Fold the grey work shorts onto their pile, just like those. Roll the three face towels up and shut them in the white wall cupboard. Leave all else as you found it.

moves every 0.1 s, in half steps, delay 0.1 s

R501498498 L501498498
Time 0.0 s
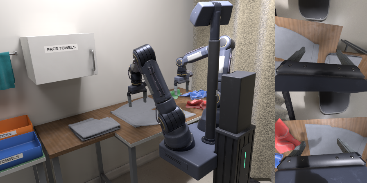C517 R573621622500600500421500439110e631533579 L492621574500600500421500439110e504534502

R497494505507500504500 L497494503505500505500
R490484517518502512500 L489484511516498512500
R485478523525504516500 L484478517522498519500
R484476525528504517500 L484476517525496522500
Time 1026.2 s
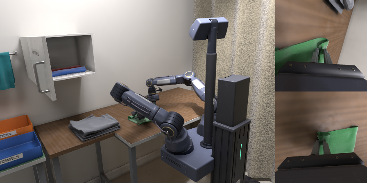C517 R524667660510598486558483421012e593600645 L482665625455564562462423552017e469587535

L499492502
L499494502
L499496502
hold
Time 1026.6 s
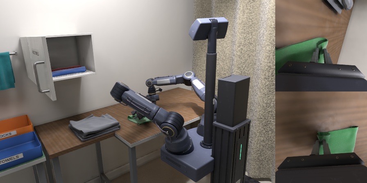C517 R524667660511598486559483421012e593600645 L482664625455564562462423552017e469586534

L501498498499500498500
L510494485492500494500
L518488474484500488500
L517480477477500483500
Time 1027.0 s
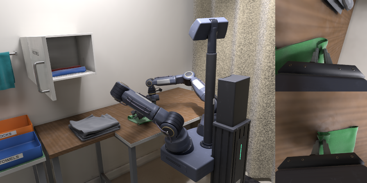C517 R524667660511598486559483421012e593600645 L483664624457568559460427555017e471583532

R501502498501500502497 L509478487474498482500
L503476497474500482500
L501474502474500480500
L497474503471500479500
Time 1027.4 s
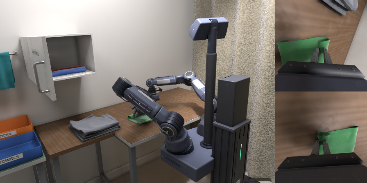C517 R525667660510599487559483421011e593599646 L484659622466582546451443566017e474578530

L497480503471500479511
L497490505471500479500
L497498505471500479500e487536535
L496502507471502479500
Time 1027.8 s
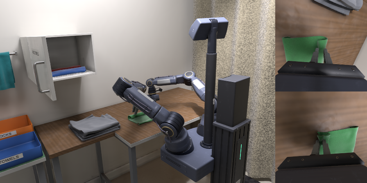C517 R525667660510599487559483421011e593599646 L483656623480594528444465575019e473582535

L492502508471502479500
L491502511472500481500
L491502513472500481500
L490502515472500481500
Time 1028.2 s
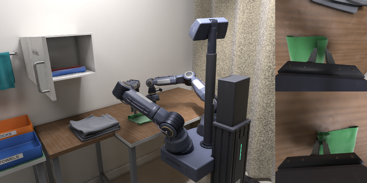C517 R525667660510599487559483421011e593599645 L481656625495600508441490580028e472589545

L488502516474500482500
L492500510482500488500
L499500502
hold
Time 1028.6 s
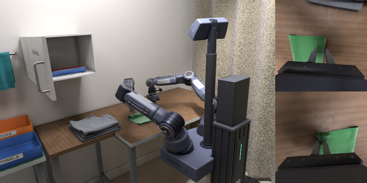C517 R525667660510599487559483421011e593599645 L479657628506600493441510580028e474595554

hold
L498508501498500501500
L499520502496498499500
L499526502495498497500
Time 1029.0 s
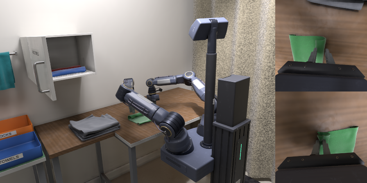C517 R525667660510599487559483421011e593599645 L479658628506599492441510580028e474596555

L500524500495500497500
L499524498
L501524498
L501526498e492518502
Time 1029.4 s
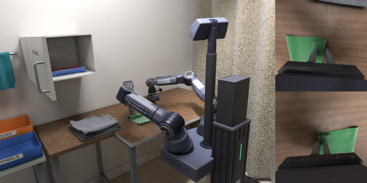C517 R525667660510599487559483421011e593599645 L479664628508599489441514580028e474599557

L503526497e492518500
hold
L501504498500500500497
hold
